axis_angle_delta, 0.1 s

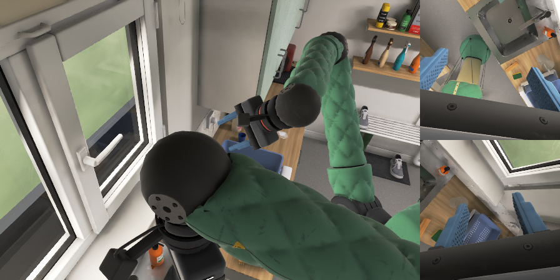R 502 -415 1783, 37 -60 -71, 17 -71 68, 60. L 736 -97 1838, 0 0 -100, 0 -100 0, 110. Camera 806 83 2261, -34 -68 -65, -91 41 5

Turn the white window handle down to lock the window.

right position: 3.6 -1.7 -2.1; rotation: -0.85 -0.36 0.37 9.4
left position: -0.1 0.2 0.1
